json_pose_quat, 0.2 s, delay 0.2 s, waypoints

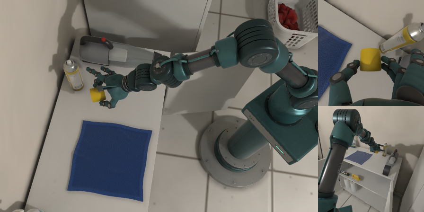R 660 -461 936, 49 -48 -72, -33 -87 36, 53, tips 0 -38 145, 35 96 135, 12 33 147, -12 33 146, -35 95 135. Camera 856 37 2024, -29 -27 -92, -80 60 7
{"arm": {"position": [0.660, -0.461, 0.936], "rotation": [0.228, 0.922, -0.108, 0.294], "gripper": 0.053, "thumb": [0.000, -0.038, 0.145], "index": [0.035, 0.096, 0.135], "middle": [0.012, 0.033, 0.147], "ring": [-0.012, 0.033, 0.146], "little": [-0.035, 0.095, 0.135]}}

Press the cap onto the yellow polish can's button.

{"arm": {"position": [0.654, -0.469, 0.996], "rotation": [0.316, 0.901, 0.214, 0.205], "gripper": 0.038, "thumb": [0.000, -0.035, 0.144], "index": [0.035, 0.095, 0.135], "middle": [0.012, 0.031, 0.147], "ring": [-0.012, 0.030, 0.147], "little": [-0.035, 0.096, 0.135]}}
